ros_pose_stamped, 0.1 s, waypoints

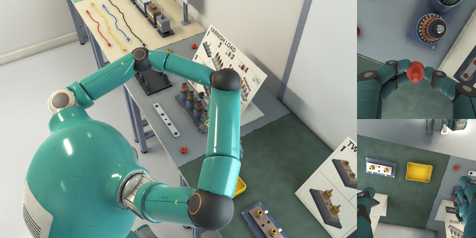R 328 -293 362, 0 0 -100, 0 100 0, 126, tips 0 -75 146, 12 74 147, -12 74 147. L 541 -93 97, 1 0 -100, 99 12 1, 19, tips 0 19 145, 12 -17 146, -12 -18 146. Base. Camera -135 -647 1144, 42 49 -76, 73 -68 -4
right_pose: {position: {x: 0.3279, y: -0.2928, z: 0.3621}, orientation: {x: 0.000, y: 1.000, z: 0.000, w: 0.000}}
right_gripper: {position: 0.1261}
right_thumb: {thumb_x: 0.0000, thumb_y: -0.0749, thumb_z: 0.1456}
right_index: {index_x: 0.0115, index_y: 0.0736, index_z: 0.1467}
right_middle: {middle_x: -0.0115, middle_y: 0.0736, middle_z: 0.1467}
left_pose: {position: {x: 0.5410, y: -0.0930, z: 0.0975}, orientation: {x: 0.664, y: 0.748, z: 0.001, w: 0.003}}
left_gripper: {position: 0.0194}
left_thumb: {thumb_x: 0.0000, thumb_y: 0.0193, thumb_z: 0.1448}
left_index: {index_x: 0.0115, index_y: -0.0167, index_z: 0.1462}
left_middle: {middle_x: -0.0115, middle_y: -0.0178, middle_z: 0.1462}
base: {forward: 0.0000, left: 0.0000, turn_left: 0.000}

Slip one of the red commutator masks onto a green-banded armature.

right_pose: {position: {x: 0.3281, y: -0.2926, z: 0.3622}, orientation: {x: 0.001, y: 1.000, z: 0.000, w: 0.000}}
left_pose: {position: {x: 0.5500, y: -0.0467, z: 0.1475}, orientation: {x: 0.770, y: 0.638, z: -0.001, w: 0.002}}
left_gripper: {position: 0.0054}
left_thumb: {thumb_x: 0.0000, thumb_y: 0.0104, thumb_z: 0.1419}
left_index: {index_x: 0.0115, index_y: -0.0095, index_z: 0.1435}
left_middle: {middle_x: -0.0115, middle_y: -0.0104, middle_z: 0.1435}
base: {forward: -0.0001, left: -0.0005, turn_left: 0.000}
